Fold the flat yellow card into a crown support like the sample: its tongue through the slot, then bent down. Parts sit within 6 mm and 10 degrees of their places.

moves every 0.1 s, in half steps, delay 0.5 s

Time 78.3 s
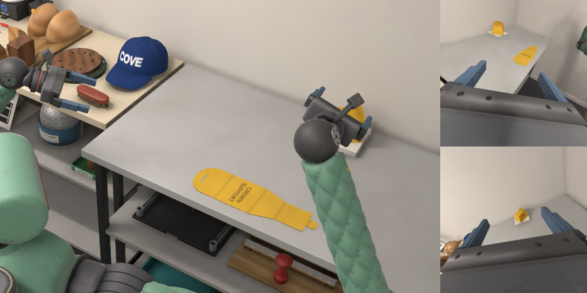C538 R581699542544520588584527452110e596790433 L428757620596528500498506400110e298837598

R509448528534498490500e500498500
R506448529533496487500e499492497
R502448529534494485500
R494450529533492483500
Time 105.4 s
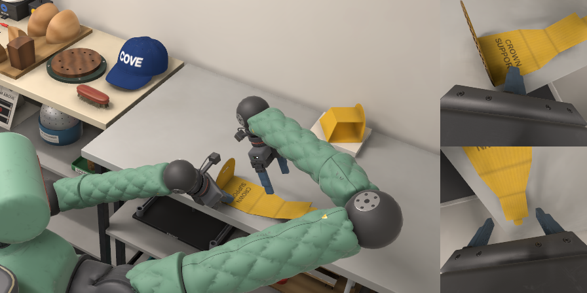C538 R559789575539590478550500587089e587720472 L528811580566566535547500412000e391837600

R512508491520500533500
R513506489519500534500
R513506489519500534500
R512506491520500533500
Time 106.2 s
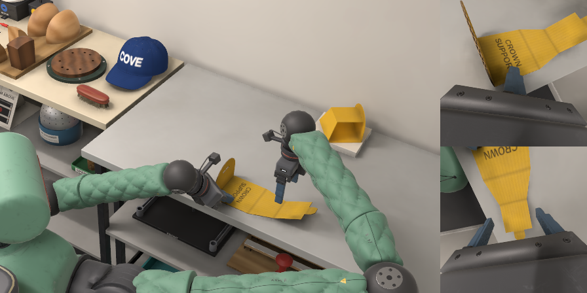C538 R565794572497600502550500587089e596749449 L528811580566566535547500412000e391837600

R503518495517500533500
R503518495519500534500
R502516497520500533500
R503516495520500533500e488562477
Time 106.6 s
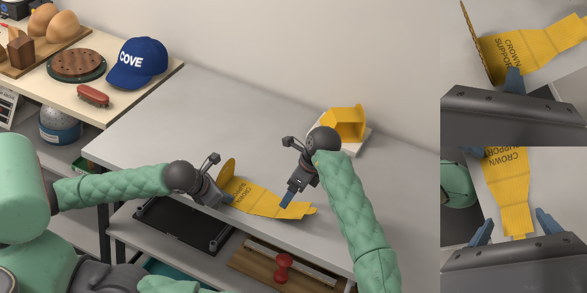C538 R567796570477596514550500587089e598767439 L528811580566566535547500412000e391837600

R505514496518500532500
R505514496518500532500
R503512495520500533500
R504514493520500533500
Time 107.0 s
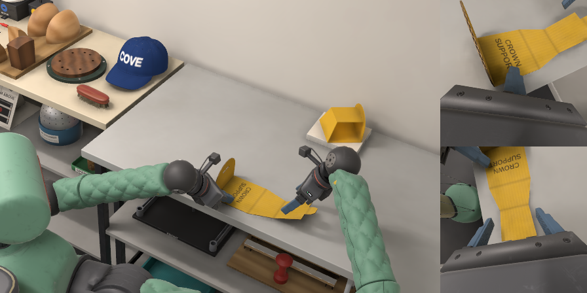C538 R569800570453584527550500587089e596784432 L528811580566566535547500412000e391837600

R506514494518500532500
R505510496516500528500
R503508495512500523500
R500502496508500514500
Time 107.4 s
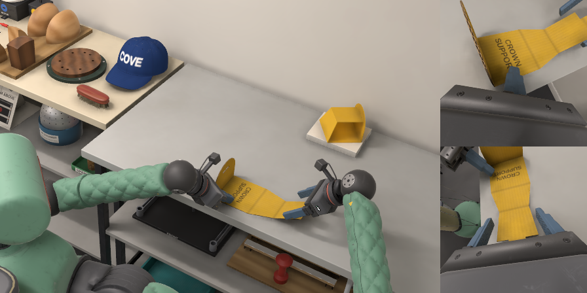C538 R570804569435566537550500587089e593798427 L528811580566566535547500412000e391838600

R499498497505500508500e499504502
L498506499
hold
hold
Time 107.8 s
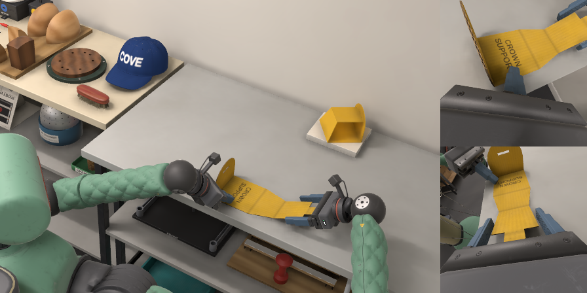C538 R571807568423545545550500587089e589812424 L528811580566566535547500412000e391838600

R498496499500500500497
hold
hold
R497498498500500500497
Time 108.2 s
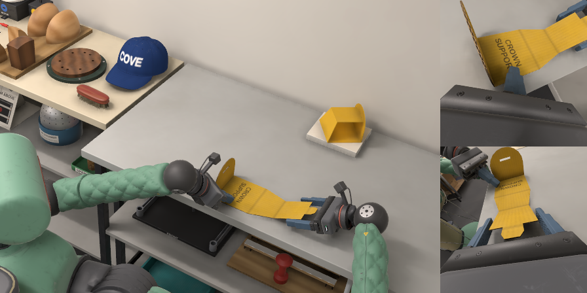C538 R572808568420538546550500587089e588816423 L528811580566566535547500412000e390838600

hold
R497496498500500500497
R498496499
R498496499500500500497
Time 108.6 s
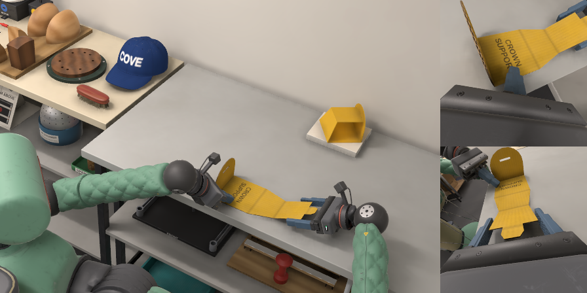C538 R572808568420537546550500587086e588816423 L528811580566566535547500412000e390838600

hold
hold
hold
hold
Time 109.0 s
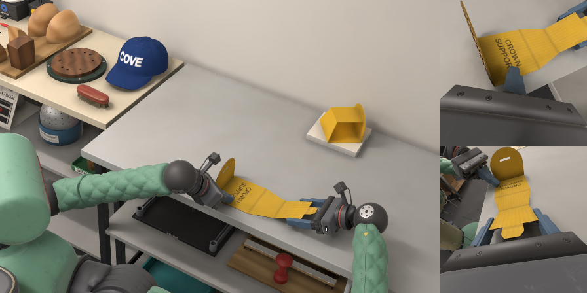C538 R572808568420537546550500587080e588816423 L528811580566566535547500412000e390838600

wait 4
R499496497499500497500
R497496498499500495500
R496492500496500491500
R493488500491500483500
R492486502486500476500
R489482503483498469500
R488482505483498467500
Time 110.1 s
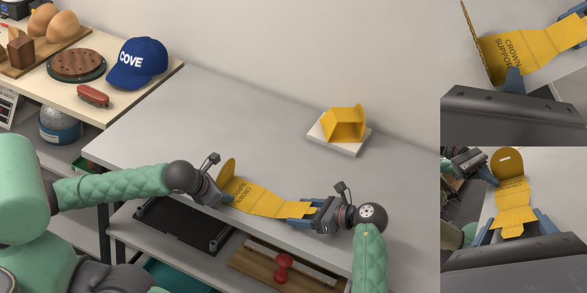C538 R572808568420538546550500587079e588816423 L528811580566566535547500412000e390838600

R485480505481498466500
R485480505481500466500
R482478508483500467500
R476478509483498469500
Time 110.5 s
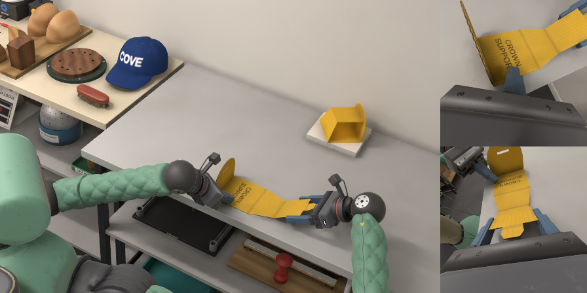C538 R571807568425551543550500587079e590810424 L528811580566566535547500412000e390838600

R469476514486500476500
R458474520490500482500
R451474524494500490500
R443474529
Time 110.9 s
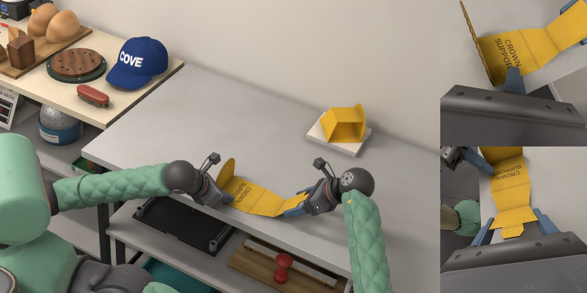C538 R569803570440573534550500587080e594795428 L528811580566566535547500412000e390838600

R440480532
R434484533502500504500
R433494535505500508500
R436500534507500509500e501458531
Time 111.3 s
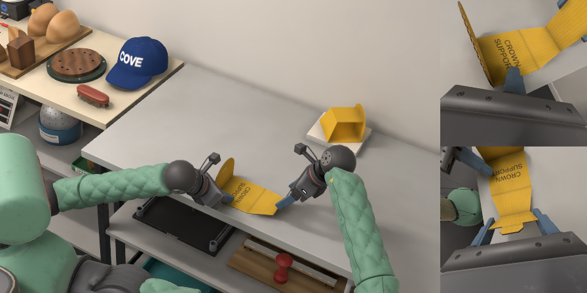C538 R563799573453584526549500587080e597779434 L528811580566566535547500412000e390838600

R441504530506500510500
R445506526504500509500
R456508520505500508500
R463508515503500506500
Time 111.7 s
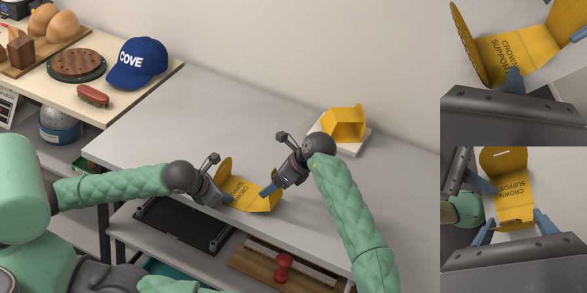C538 R551795580453584526549500587080e598764441 L528811580566566535547500412000e391838600

R477506507
R486502504
hold
R494498499
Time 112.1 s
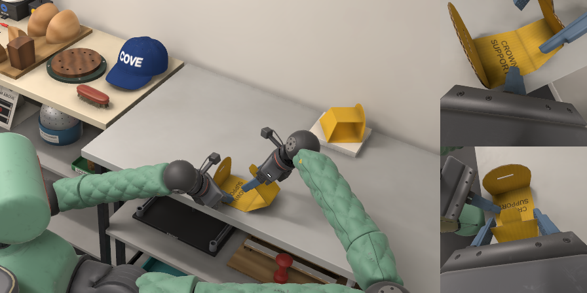C538 R540797586449581530550499587080e598757447 L528811580566566535547500412000e391838600

hold
hold
hold
R504492493499498502500
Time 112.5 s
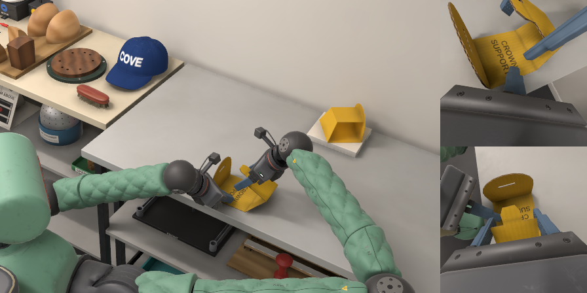C538 R536798588448579531550499587079e597754449 L528811580566566535547500412000e391838600

R513486489
R527480481499498502500
R540476475500498500500
R553478469
R560482466
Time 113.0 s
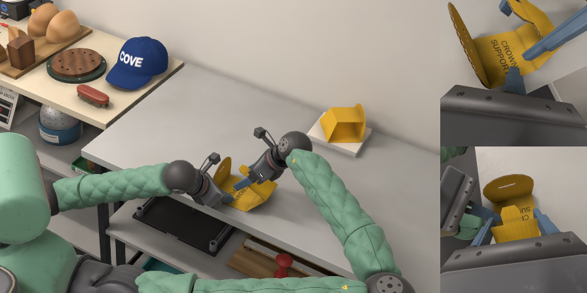C538 R536798588447579531550499587079e597753450 L528811580566566535547500412000e391838600

R558492465
R552496468
R537500477
R524500484
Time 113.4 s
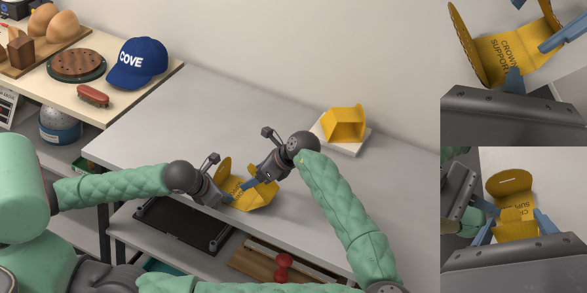C538 R541796585446579529548500588080e598758446 L528811580566566535547500412000e391838600

R510500492
hold
hold
R499496497500498500508
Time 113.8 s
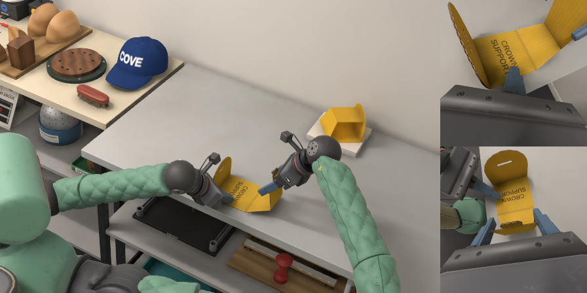C538 R553794579446579530548500588080e598770439 L528811580566566535547500412000e391838600

hold
hold
hold
hold
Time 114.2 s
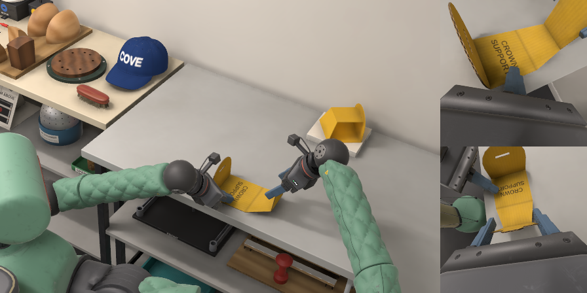C538 R557794577446579530548500587079e598773437 L528811580566566535547500412000e390838600

hold
hold
R503500495499500497500
R511504490498500496500
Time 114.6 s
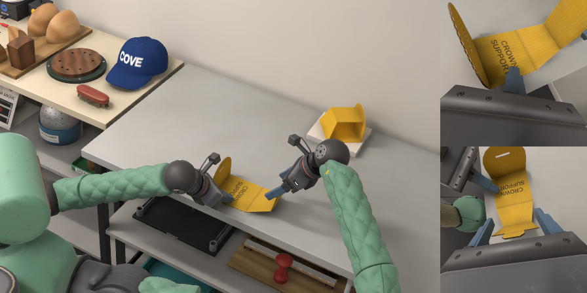C538 R557794577446579529548500588087e598773437 L528811580566566535547500412000e391838600

R520508486499500495500
R525510485497500494500
R520508486
R512504491498500496500
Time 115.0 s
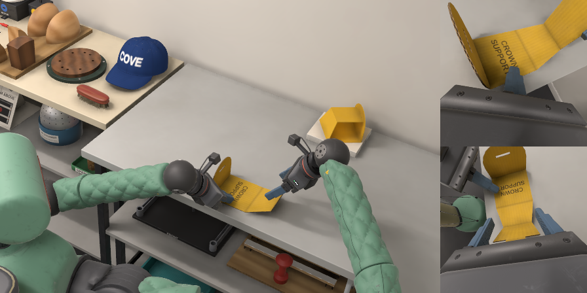C538 R557794577446579529548500588087e598773437 L528811580566566535547500412000e391838600

R506502494
hold
hold
hold
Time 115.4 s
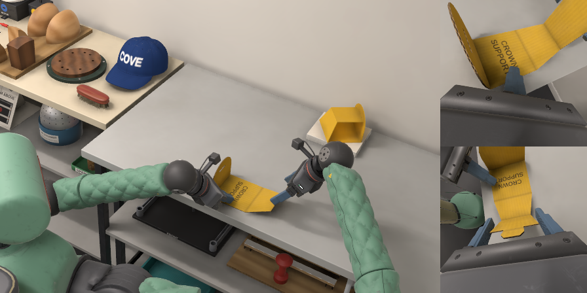C538 R561797574449581528548500588087e597776436 L528811580566566535547500412000e391838600

R499492497502500504497
R500490496507500509500
R500492496505500508497
hold
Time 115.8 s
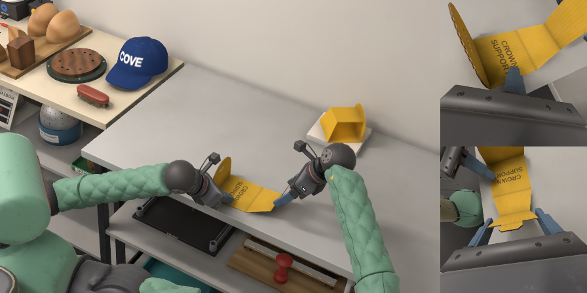C538 R563798574450582527548500588087e597777435 L528811580566566535547500412000e390838600

R497496501500500500497
hold
R498498499500500500497
R497498498
R492494502498500496500
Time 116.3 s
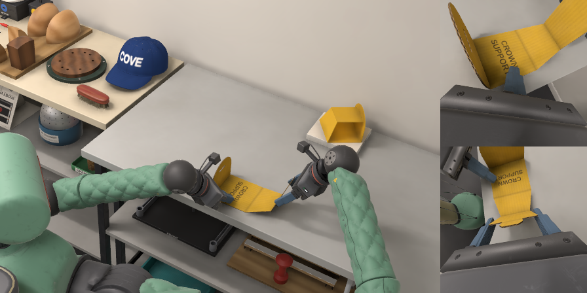C538 R563797573446579530548500588082e597780434 L528811580566566535547500412000e391838600

R483492506495500492500
R469490514494500490500
R457490521494500490508
R444490528497500494500
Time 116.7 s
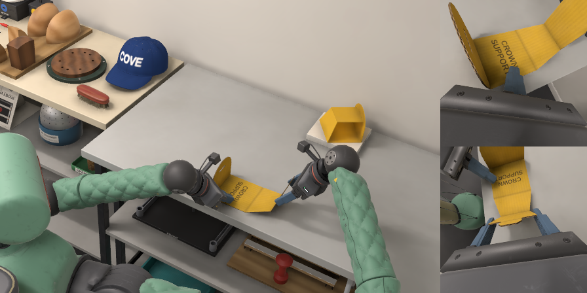C538 R563797573446579529548500588079e597780434 L528811580566566535547500412000e390838600

R438494531499502497500e501434538
R434498533503502502500e500448539
R433502535504500505500
R436506534507500509500
